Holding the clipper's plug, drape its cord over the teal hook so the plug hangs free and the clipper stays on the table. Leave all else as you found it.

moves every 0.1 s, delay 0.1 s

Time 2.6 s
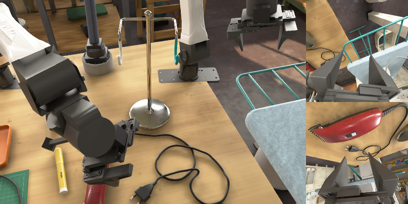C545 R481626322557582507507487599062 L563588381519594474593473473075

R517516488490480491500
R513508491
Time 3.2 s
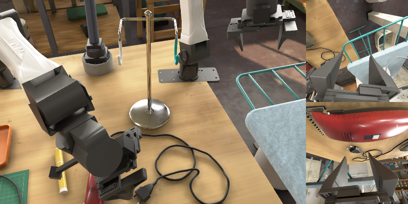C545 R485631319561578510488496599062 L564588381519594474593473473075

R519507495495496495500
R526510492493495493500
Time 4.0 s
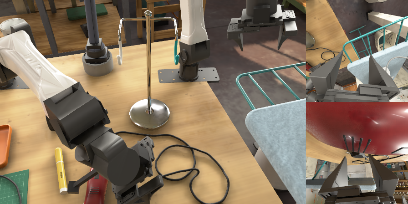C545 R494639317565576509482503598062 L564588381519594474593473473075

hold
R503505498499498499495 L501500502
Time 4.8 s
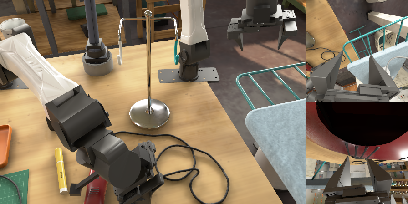C545 R495639317565575510482503598047 L564588381520594474592473473075

hold
R501504497498499500495
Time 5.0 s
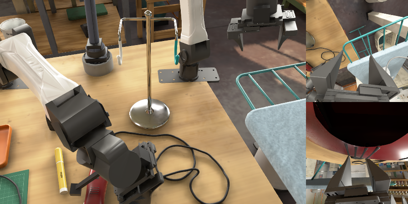C545 R495639317565575510482503598042 L564588381520594474592473473075

hold
R501503497498499500495
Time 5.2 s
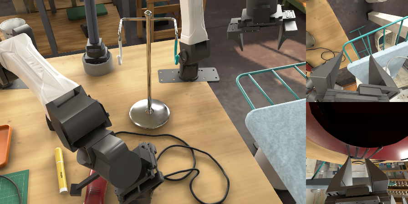C545 R495639317565575510481503598038 L564588381520594474592473473075

hold
hold
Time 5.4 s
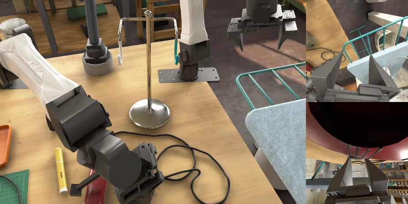C545 R495639317566575510481504598037 L564588381520594474592473473075

hold
R498503498502503501512
R495503497504506501500
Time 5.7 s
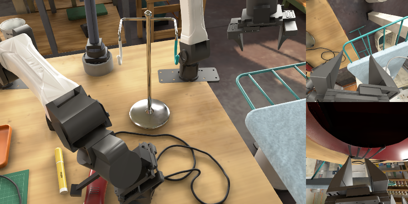C545 R495639317566575510481504598038 L564588381520594474592473473075

R494506498505507501500
R495508500
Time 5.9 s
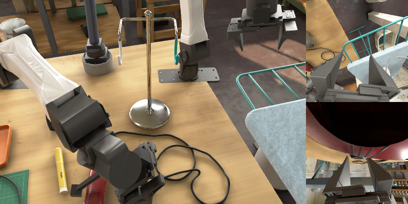C545 R495639316566575509483503598049 L564588381520594474592473473075

R496509501
hold
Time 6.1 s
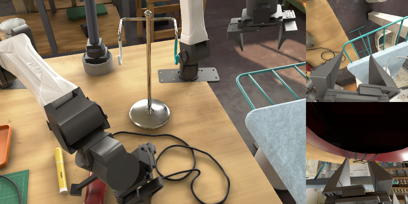C545 R494639316567574509485501599049 L564588381520594474592473473075

hold
R496508500501501504495
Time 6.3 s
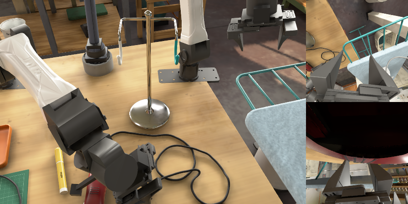C545 R495640316568573510486500599049 L564588381520594474592473473075

hold
R495508499500501504495
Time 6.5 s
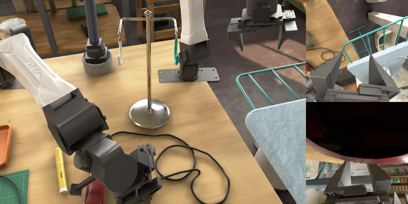C545 R495640316567573510486500599044 L564588381520594474592473473075

R495507500500501503500
R495507499500501503495
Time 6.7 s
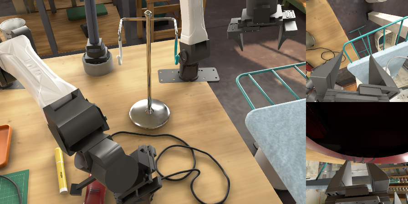C545 R495640316567573510486499599040 L564588381520594474592473473075

hold
R496507499499501503495
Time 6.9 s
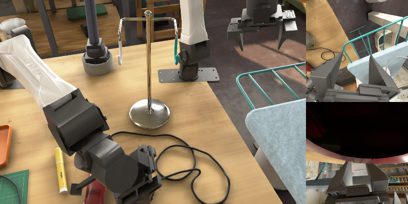C545 R494640316567573510486499599038 L564588381520594474592473473075

hold
R496507499499501503495
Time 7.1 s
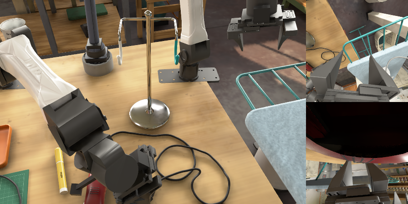C545 R495640317567573510486499599037 L564588381520594474592473473075

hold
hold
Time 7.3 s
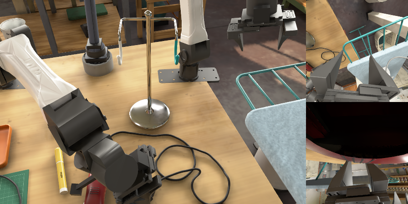C545 R495640317567573510486499599037 L564588381520594474592473473075

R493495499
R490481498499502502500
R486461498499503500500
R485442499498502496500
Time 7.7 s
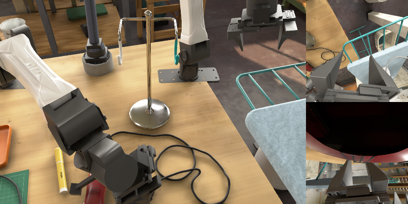C545 R494639316567574509487499599037 L564588381520594474592473473075

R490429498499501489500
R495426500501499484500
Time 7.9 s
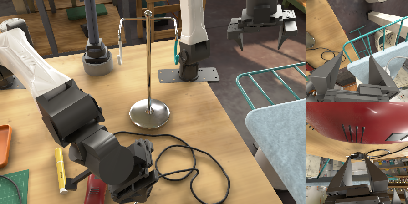C545 R492632315568573507488501599038 L564588381520594474592473473075

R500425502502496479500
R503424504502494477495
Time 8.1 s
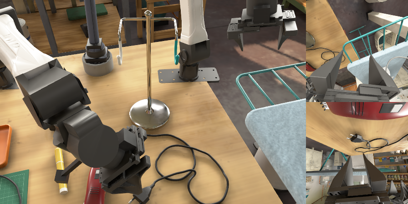C545 R490621314572569505489504599032 L564588381520594474593473473075

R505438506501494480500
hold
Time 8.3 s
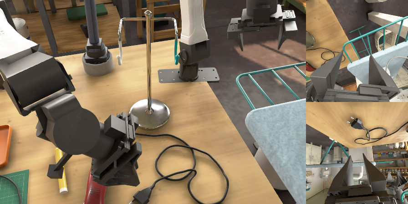C545 R490611314579562506488505599030 L564588381520594474592473473075

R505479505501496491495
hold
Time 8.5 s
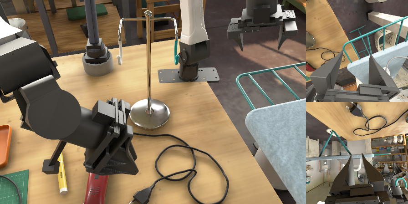C545 R490603314583555508486506599027 L564588381520594474592473473075

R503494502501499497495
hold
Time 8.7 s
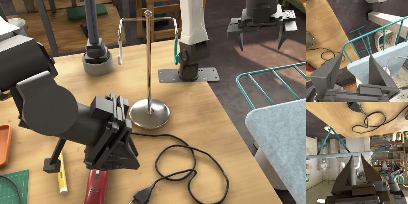C545 R491602315584553510485506599022 L564588381520594474592473473075

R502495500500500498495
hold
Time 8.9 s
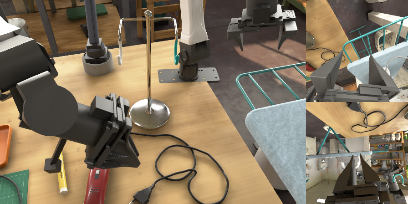C545 R491601315585552510484506599017 L564588381520594474592473473075

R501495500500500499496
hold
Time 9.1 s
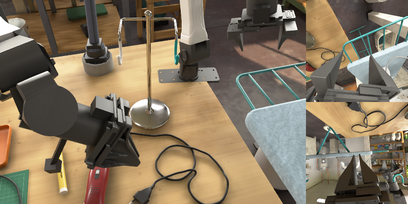C545 R491602315585552510484506599012 L564588381520594474593473473075

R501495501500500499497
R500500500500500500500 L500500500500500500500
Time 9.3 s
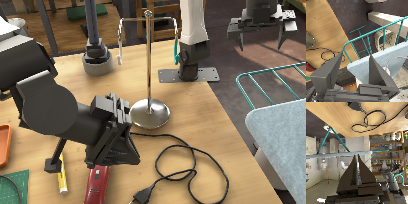C545 R491601315585552510484507599007 L564588381520594474593473473075

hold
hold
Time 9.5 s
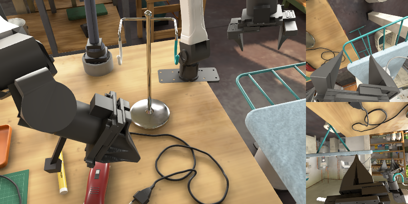C545 R491600315585552510484507599000 L563588381519594473593473473075

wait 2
R500503500500500501540
R502515499501501504540
R503530498503503507540
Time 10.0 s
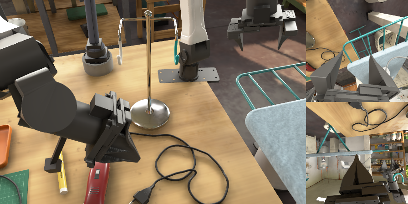C545 R491600315585552510484507599000 L563588381519594473593473473075

R504549498504505512540
R503563500505507516535
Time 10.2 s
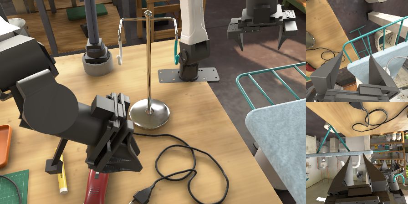C545 R492602314585552510484507599040 L563588381519594473593473473075

R501568501505508519500
R499570501505509520500
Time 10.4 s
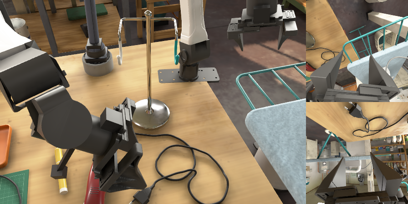C545 R493610315582557510486504599075 L563588381519594473593473473075

R499567499503508518500
R499560499502507516500
